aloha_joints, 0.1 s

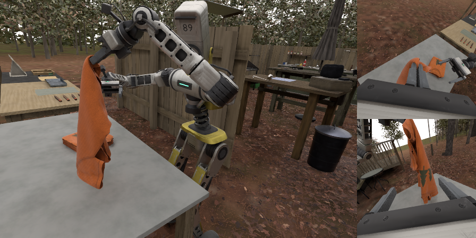R joints 59 64 -53 115 125 -32 -43, 472 -107 1120, 38 91 -18, 92 -39 -2, 110. L joints 104 37 -62 83 97 -73 2, 555 94 1289, 53 -62 -58, -76 -65 0, 4. Torso joints 408. Base. Camera 733 772 1347, -57 -74 -35, -80 60 6
[1.818, 0.649, -1.079, 1.449, 1.687, -1.267, 0.037, 0.03, 1.022, 1.113, -0.925, 1.999, 2.188, -0.554, -0.742, 1.00, 0.408, 0.000, 0.000, 0.000]

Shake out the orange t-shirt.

[1.819, 0.649, -1.078, 1.449, 1.687, -1.267, 0.037, 0.05, 1.073, 1.080, -0.976, 2.006, 2.162, -0.538, -0.722, 1.00, 0.408, 0.000, 0.000, 0.000]
